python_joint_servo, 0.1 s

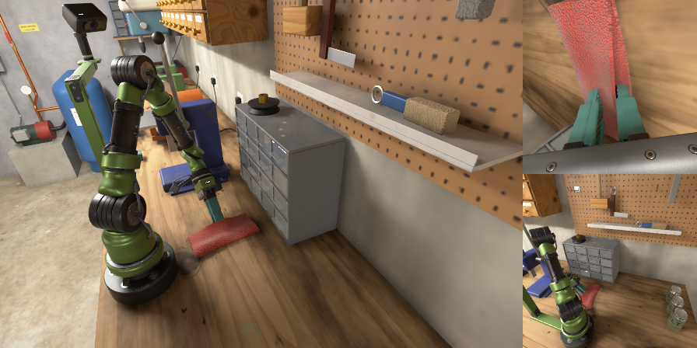R joints -54 30 -4 128 -52 67 50, 228 102 33, 9 -66 -75, -10 74 -66, 19. Camera 120 -578 595, 31 80 -52, 92 -39 -5
arm.servo_j([-0.937, 0.517, -0.075, 2.235, -0.909, 1.173, 0.879])
arm.gripper.move(0.019)

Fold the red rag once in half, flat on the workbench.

arm.servo_j([-0.924, 0.517, -0.062, 2.235, -0.916, 1.177, 0.883])
arm.gripper.move(0.022)
